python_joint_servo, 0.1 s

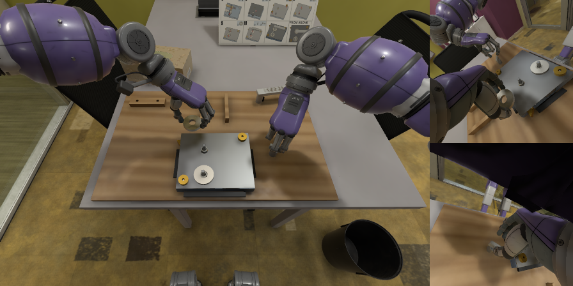R joints 91 40 -68 85 103 -103 -108, 441 -172 822, 0 0 -100, -88 47 0, 28, tips 15 25 124, 23 68 125, 6 68 125, -10 40 66. L joints 117 37 -106 89 121 -50 -63, 500 62 835, 1 1 -100, 15 99 1, 45, tips 15 -15 124, 24 -76 125, 7 -76 125, -10 -42 57. Torso joints 380. Base. Head 0 58. Camera 171 1 1245, 53 0 -85, 0 -100 0
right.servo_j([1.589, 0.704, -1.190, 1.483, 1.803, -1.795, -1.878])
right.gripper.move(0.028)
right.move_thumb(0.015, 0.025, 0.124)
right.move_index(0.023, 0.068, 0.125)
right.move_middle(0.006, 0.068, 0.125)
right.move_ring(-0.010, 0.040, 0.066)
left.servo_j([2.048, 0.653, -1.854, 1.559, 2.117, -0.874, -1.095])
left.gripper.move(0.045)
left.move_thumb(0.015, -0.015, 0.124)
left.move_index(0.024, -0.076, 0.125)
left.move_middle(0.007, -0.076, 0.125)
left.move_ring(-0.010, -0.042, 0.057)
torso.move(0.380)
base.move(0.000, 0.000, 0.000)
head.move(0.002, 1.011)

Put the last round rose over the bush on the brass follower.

right.servo_j([1.590, 0.703, -1.191, 1.481, 1.802, -1.796, -1.879])
left.servo_j([2.173, 0.697, -2.035, 1.824, 1.929, -0.578, -0.636])
left.gripper.move(0.031)
left.move_thumb(0.015, -0.023, 0.124)
left.move_index(0.024, -0.071, 0.125)
left.move_middle(0.006, -0.071, 0.124)
left.move_ring(-0.010, -0.042, 0.058)
base.move(0.000, 0.000, -0.001)
